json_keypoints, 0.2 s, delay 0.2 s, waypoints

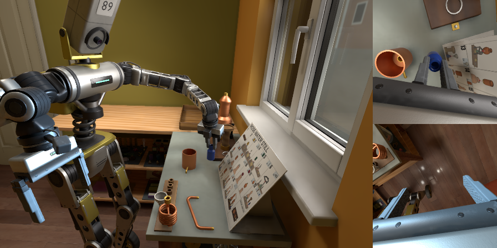R 324 -400 262, 20 0 -98, 0 -100 0, 110. L 513 219 131, 5 25 -97, 98 -19 0, 22. Base. Camera 695 -657 579, -31 88 -36, 94 34 2
{"right": {"points": [299.9, -400.5, 380.1, 323.3, -335.3, 262.5, 323.9, -465.3, 262.4]}, "left": {"points": [507.5, 189.4, 246.9, 534.1, 215.2, 130.8, 492.6, 223.4, 130.9]}, "base": [0.0, 0.0, 0.000]}

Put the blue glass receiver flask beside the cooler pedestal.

{"right": {"points": [299.4, -400.8, 380.0, 323.2, -335.2, 262.7, 323.7, -465.2, 262.1]}, "left": {"points": [547.3, 274.7, 245.3, 568.3, 303.3, 129.4, 534.1, 307.6, 129.4]}}
